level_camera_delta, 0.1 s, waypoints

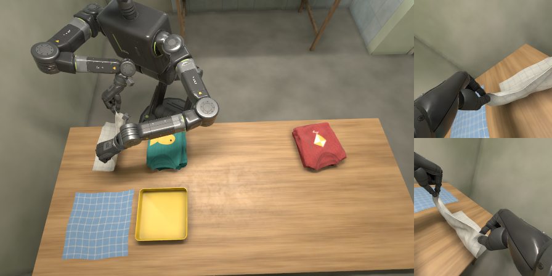R -450 918 570, -1 90 -43, -87 -22 -43, 0, tips 12 39 125, 17 51 125, 6 45 63, -10 43 56, -22 42 51. L -431 910 339, -20 98 -10, 97 21 15, 0, tips 20 -43 125, 17 -52 126, 6 -45 63, -10 -43 56, -22 -42 51. Base. Camera 1074, -1 91 42, 100 1 0

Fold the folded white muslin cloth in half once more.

R525515500502500497501t506522491i504479490m500500500r499500500l500500500 L525515500500500502500t498478491i504523490m500500500r500500500l501502502 B500500500
